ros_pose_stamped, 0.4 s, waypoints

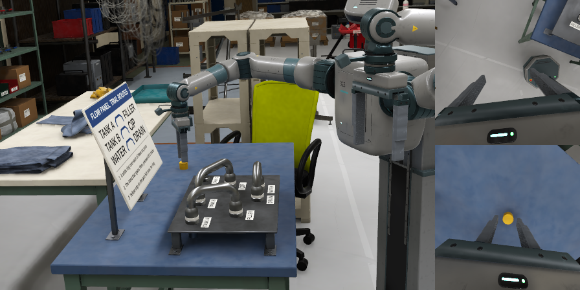R 538 -553 49, 0 0 -100, -9 -100 0, 52. L 422 529 350, 0 0 -100, 0 -100 0, 128. Base. Camera 1170 1548 725, -33 -90 -28, -93 36 -5
right_pose: {position: {x: 0.5385, y: -0.5532, z: 0.0487}, orientation: {x: 0.999, y: -0.047, z: 0.000, w: 0.001}}
right_gripper: {position: 0.0524}
left_pose: {position: {x: 0.4220, y: 0.5293, z: 0.3501}, orientation: {x: 1.000, y: 0.000, z: -0.001, w: 0.000}}
left_gripper: {position: 0.1280}
base: {forward: 0.0000, left: 0.0000, turn_left: 0.000}

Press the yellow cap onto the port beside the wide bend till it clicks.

right_pose: {position: {x: 0.5383, y: -0.5538, z: 0.0194}, orientation: {x: 0.999, y: -0.042, z: 0.001, w: -0.002}}
left_pose: {position: {x: 0.4220, y: 0.5296, z: 0.3500}, orientation: {x: 1.000, y: 0.001, z: 0.000, w: 0.000}}
